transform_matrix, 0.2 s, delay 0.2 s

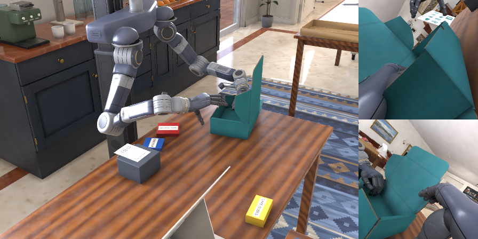R 466 -258 895, 46 44 -77, 57 52 64, 96, tips 15 -12 123, 21 106 124, 4 107 125, -12 107 122, -28 104 102. L 551 -5 763, 25 -51 -82, -23 80 -56, 0, tips 60 -93 84, 22 -58 116, 6 -64 122, -12 -56 117, -31 -56 103. Base. Camera 820 -1569 1596, -31 82 -48, 94 34 -3
right matrix: -0.680 0.567 0.465 0.466 0.733 0.519 0.440 -0.258 0.008 0.640 -0.768 0.895; gripper: 0.096; thumb: 0.015 -0.012 0.123; index: 0.021 0.106 0.124; middle: 0.004 0.107 0.125; ring: -0.012 0.107 0.122; little: -0.028 0.104 0.102
left matrix: -0.942 -0.228 0.248 0.551 -0.327 0.796 -0.510 -0.005 -0.081 -0.561 -0.824 0.763; gripper: 0.000; thumb: 0.060 -0.093 0.084; index: 0.022 -0.058 0.116; middle: 0.006 -0.064 0.122; ring: -0.012 -0.056 0.117; little: -0.031 -0.056 0.103
base: 0.000 0.000 0.000

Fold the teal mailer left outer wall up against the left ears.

right matrix: -0.462 0.838 0.291 0.459 0.886 0.421 0.194 -0.192 0.040 0.348 -0.937 0.879; thumb: 0.015 -0.013 0.123; middle: 0.003 0.107 0.126; ring: -0.012 0.106 0.122
left matrix: -0.941 -0.236 0.242 0.552 -0.329 0.806 -0.492 -0.006 -0.079 -0.543 -0.836 0.749; index: 0.023 -0.059 0.116; middle: 0.005 -0.060 0.123; little: -0.032 -0.056 0.103
